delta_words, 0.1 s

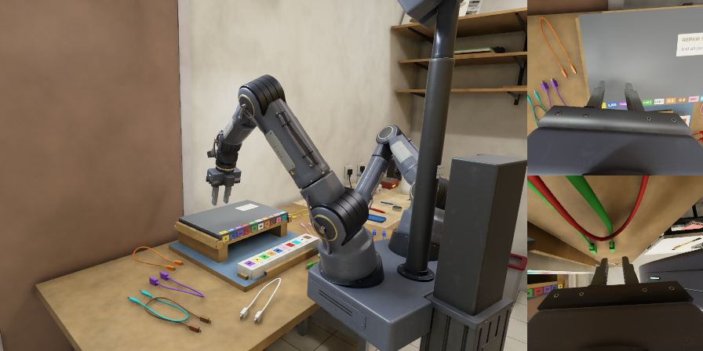R 219 494 1038, -56 59 -59, 72 0 -69, 25. L -146 336 1139, -16 97 20, 79 0 62, 36. Base. Camera 543, 0 21 98, 100 -2 0

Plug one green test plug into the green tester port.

R left 10 down 25 near 6 cw 1 close 2 L right 0 B500500500
